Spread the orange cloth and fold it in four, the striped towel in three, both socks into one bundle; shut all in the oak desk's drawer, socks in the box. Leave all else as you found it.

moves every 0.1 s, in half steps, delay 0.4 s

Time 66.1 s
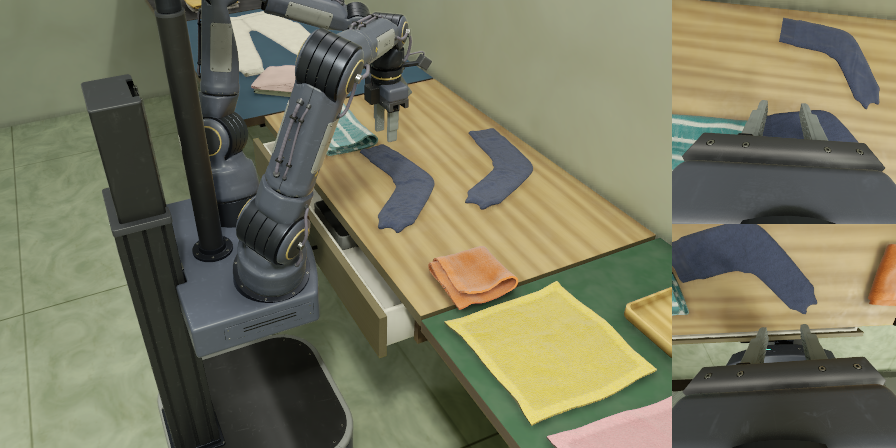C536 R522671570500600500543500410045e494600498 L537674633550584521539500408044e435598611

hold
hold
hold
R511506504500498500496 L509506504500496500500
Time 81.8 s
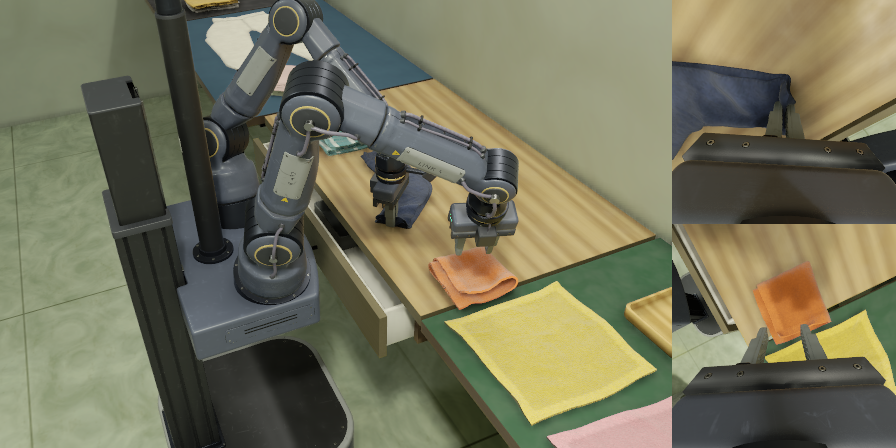C536 R558691492498593537600500505045e489602471 L525720555502600505460505408004e475611587

L515428572494476499500
L515432579492476500500
L514440583492476500500
L511448588492476500500
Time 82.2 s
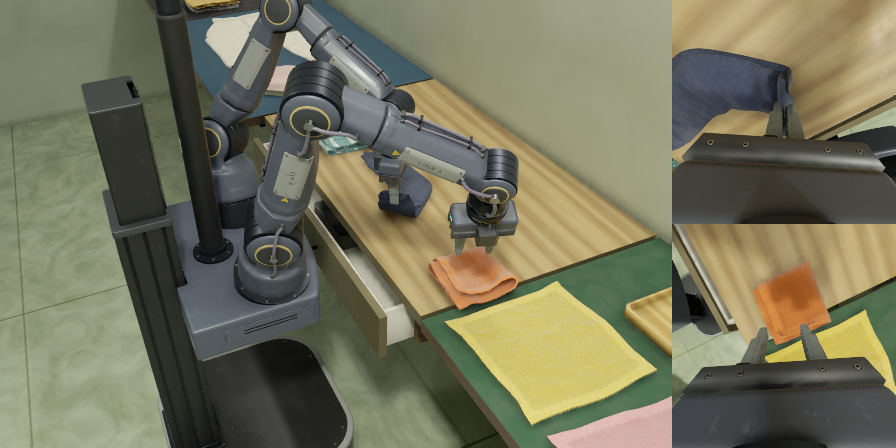C536 R558691492498593537600500505045e488602471 L528708565502600501471502404004e469607596

L508458595491472498500
L504470596491472498500
L501484598491470498500
L498500597492470500500
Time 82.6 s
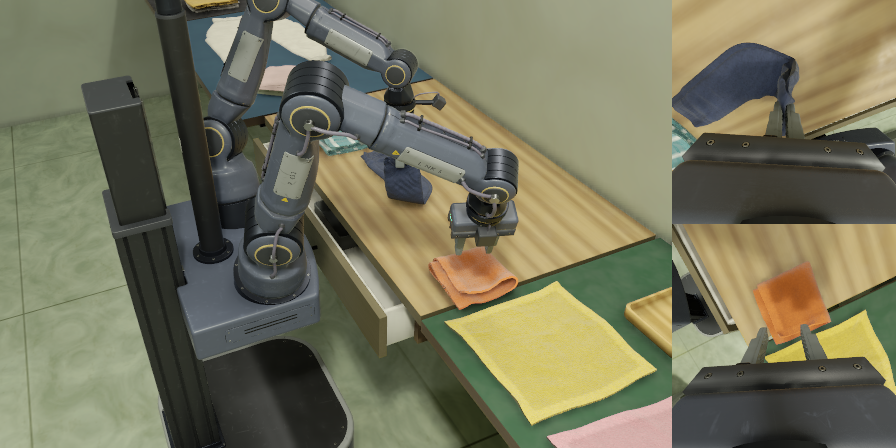C536 R558691492498593537600500505045e488602471 L531694581502600496488496401004e461604605

L493518594490468500500
L488536589489466498500
L483554576489468498500
L481564560491470498500
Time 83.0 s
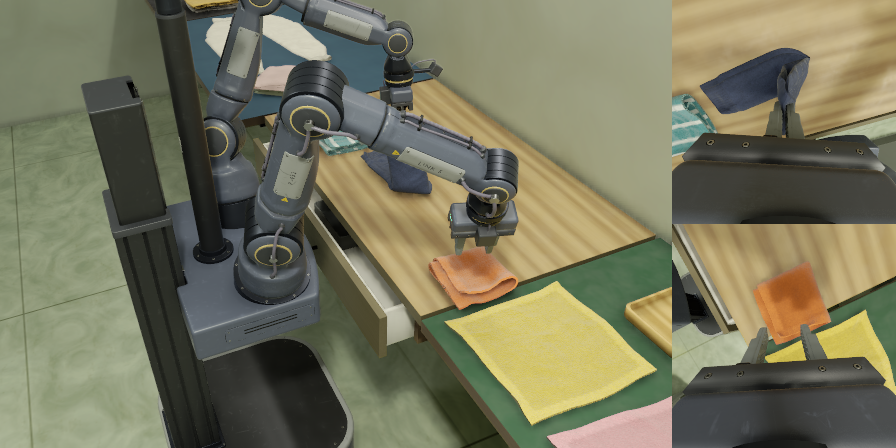C536 R558691492498593537600500505045e488602471 L533688601505599490508489401004e456604613

L480568544491474498500
L478566530492476500500
L482560521494478499500
L485556514494482499500
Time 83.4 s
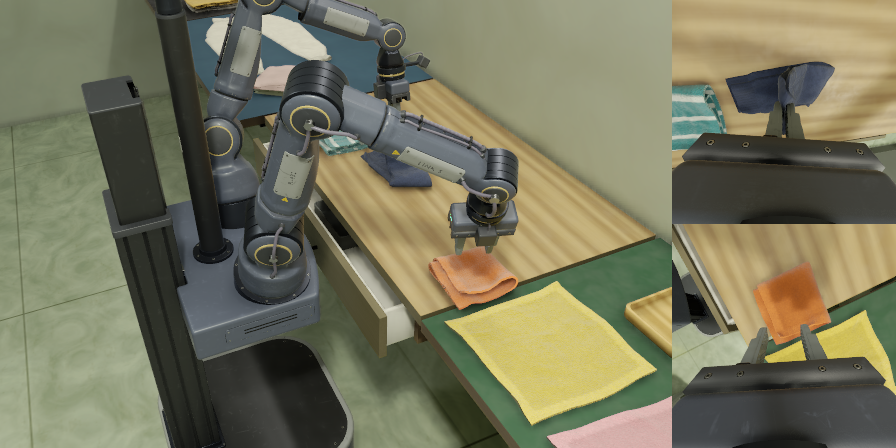C536 R558691492498593537600500505045e488602471 L531695620508598484531482407004e455606619

L486542510496486499500
L491526504498490499531
L494510501
hold
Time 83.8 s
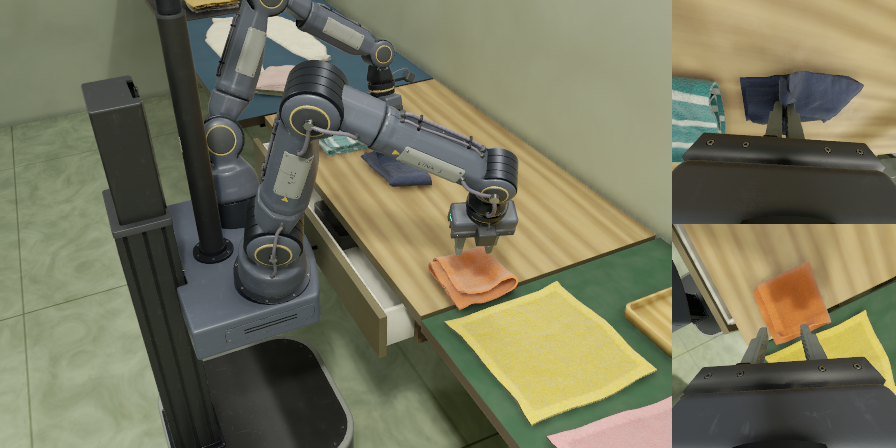C536 R558691492498593537600500505045e488602471 L527709627512597480547476415004e456608624

L498498500
hold
hold
hold
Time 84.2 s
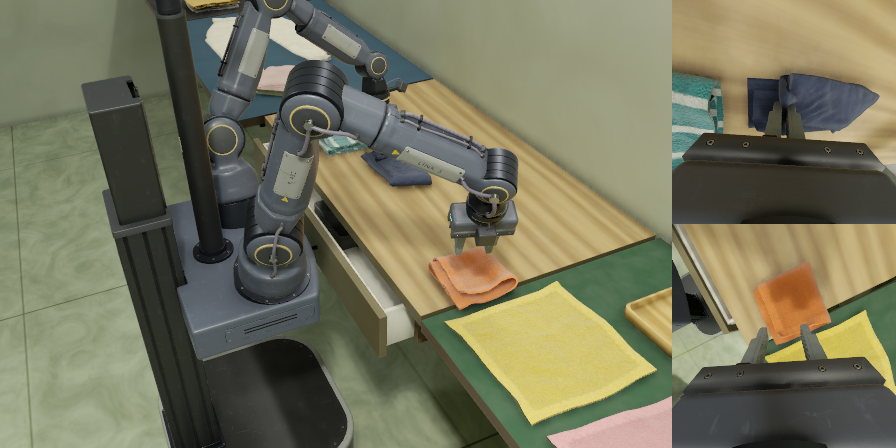C536 R558691492498593537600500505045e488602471 L525716629514597479552474419013e458610626

hold
hold
hold
L500500498
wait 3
L495492505
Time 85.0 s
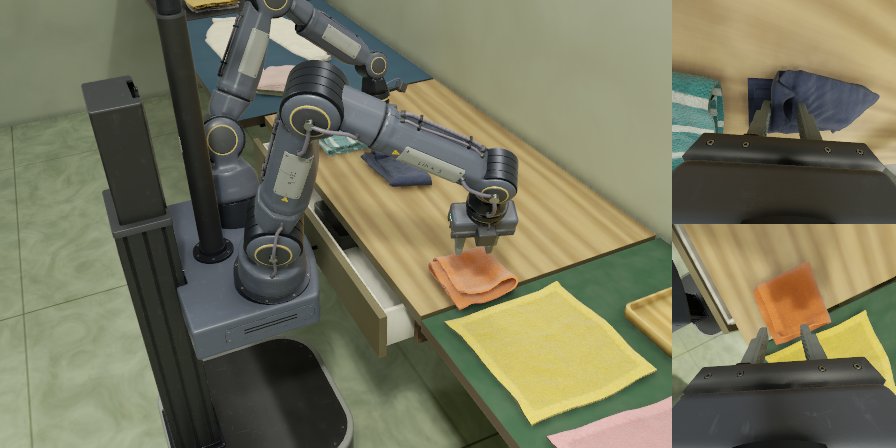C536 R558691492498593537600500505045e488602471 L525716629514597479553474419035e458610626

L491482512
L484464520
L482448521500502502500
L493444506505504503500
L508452484509508504513
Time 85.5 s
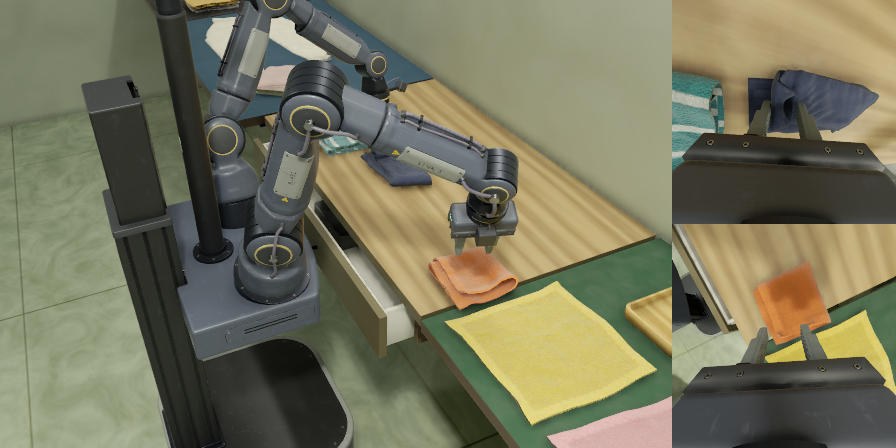C536 R558691492498593537600500505045e488602471 L525715629514597479553474419035e457610626

L526472455516514508500e524490461
L540492433523520511500
L548506417528522512500
L548510415527522510500
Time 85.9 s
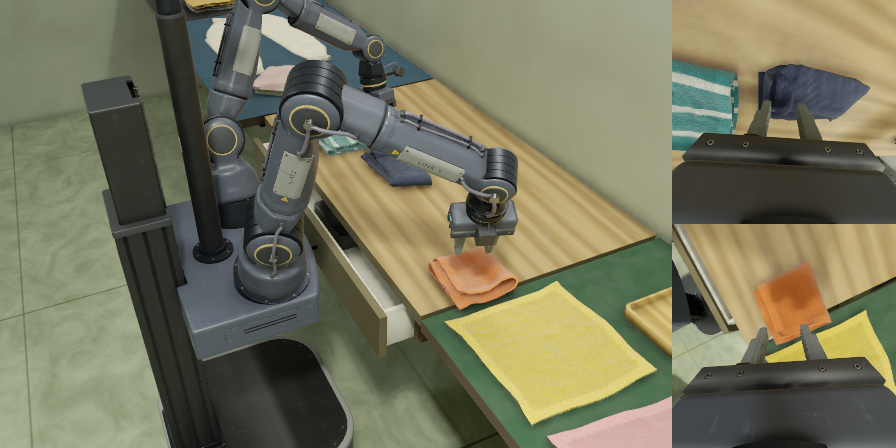C536 R558691492499593537600500505045e488602471 L523705631513597481551477417035e452607625

L546512417525522511500
L543510422523520511500
L532508445518516508500
L520504464511510504500
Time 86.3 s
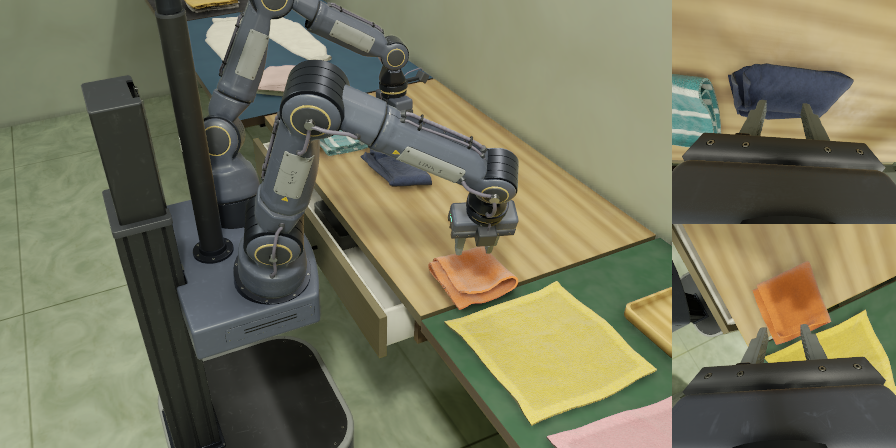C536 R558691492498593537600500505045e489602471 L532703617503600496540495408048e460606615

L508502484504504501500
hold
hold
hold
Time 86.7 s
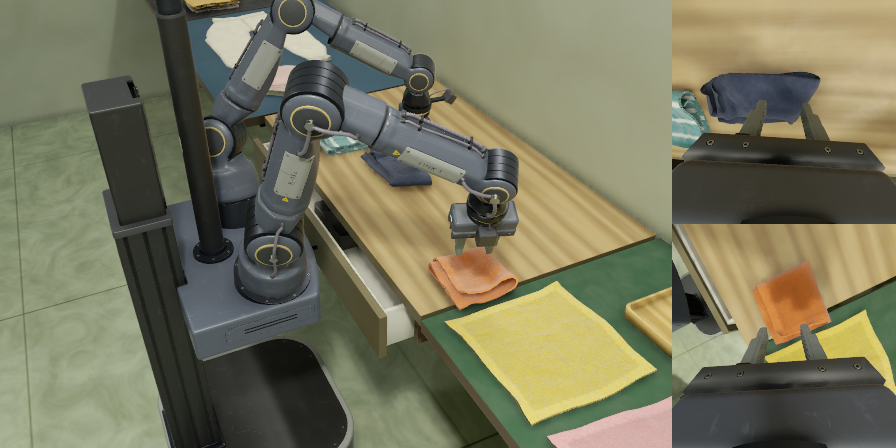C536 R558691492498593537600500505045e489602471 L541706603497599512527513404048e473610602

hold
hold
L497498503
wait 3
L497512497500504500500
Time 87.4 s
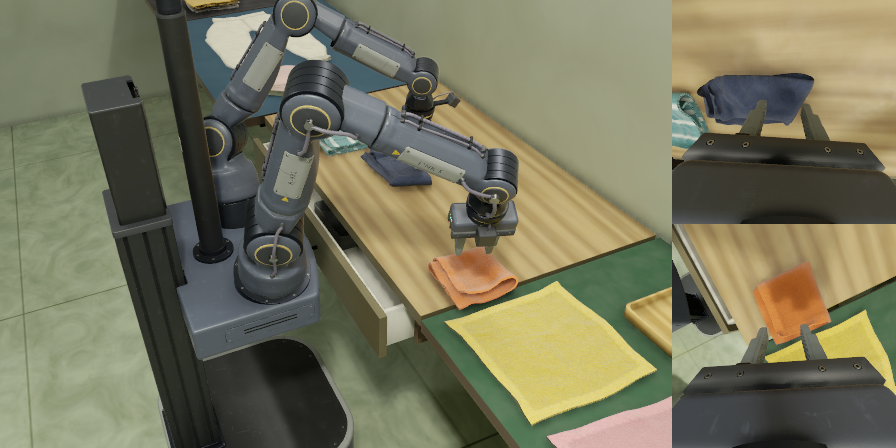C536 R558691492498593537600500505045e488602471 L541706601496599513526514404048e474611600

L498526492500508500500
L501542487500512500500
L503552485500514500500
L501548487500510500500
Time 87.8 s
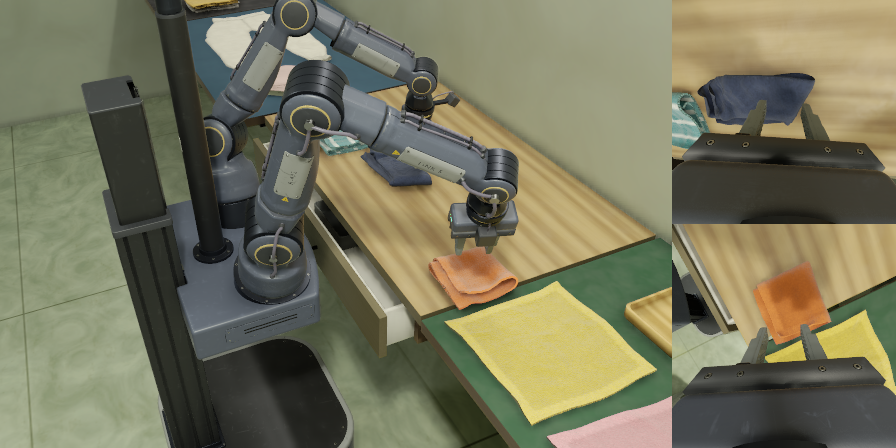C536 R558691492498593537600500505045e489602471 L541706601496599513526514404048e474611600

L498540492500506500500
L497526497
L498514499500502498500
L498506500
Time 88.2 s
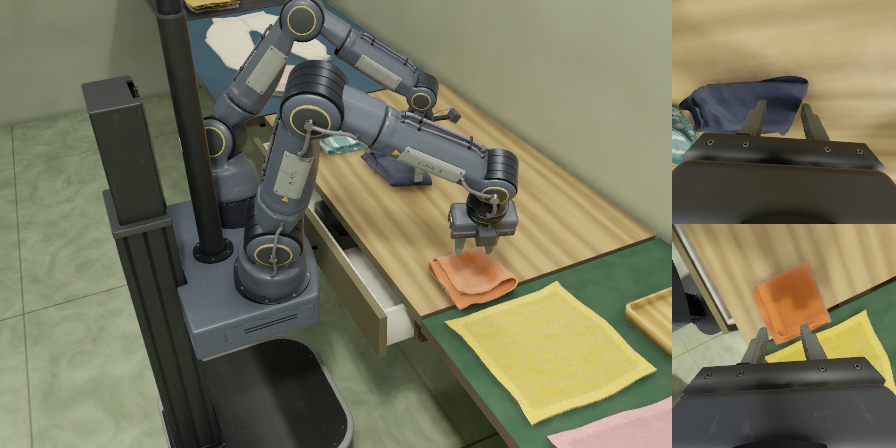C536 R558691492498593537600500505045e489602471 L542716599497599514517514402048e478613599

hold
hold
L498504500500500500460
L498504500500500500460
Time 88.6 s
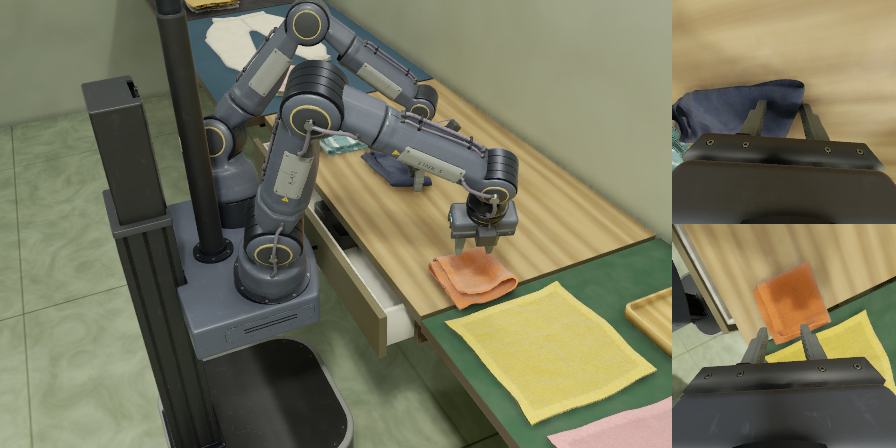C536 R558691492499593537600500505045e489602471 L542720598498599514515514402048e481615598

L498504500500500500460
hold
L498502499498500500490
L496504499498500500490
L496506499498500500495
hold
